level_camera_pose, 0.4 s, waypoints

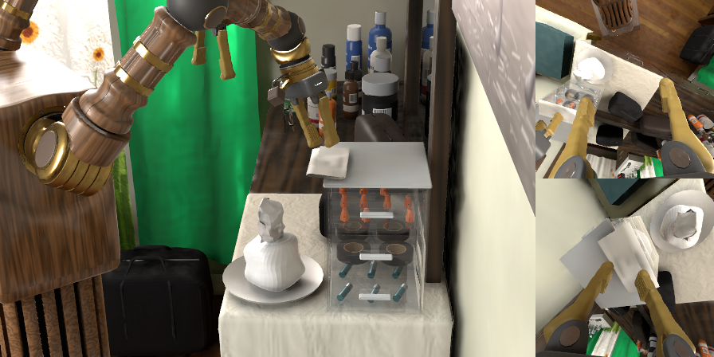R 80 642 1531, 31 94 -15, -57 31 76, 36. L -127 552 1703, 0 100 0, -55 -1 84, 100. Camera 1223, -1 43 90, 100 3 0
R520660633531594485443531576036 L468638676500600500445499584100

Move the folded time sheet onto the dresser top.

R511663634559580488423560523036 L468638676500600500445500584100
